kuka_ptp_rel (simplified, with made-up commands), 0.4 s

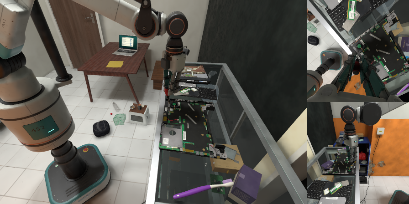R joints -47 43 114 0 90 143, 532 541 1108, 0 -1 -100, 100 -10 1, 20. Torso joints 206. Camera 910 151 1462, -62 48 -63, 61 79 0

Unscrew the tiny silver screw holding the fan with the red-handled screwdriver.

PTP_REL {A1 0.01, A2 0.31, A3 0.64, A4 0.00, A5 0.02, A6 -3.00}
GRIP(0.2)
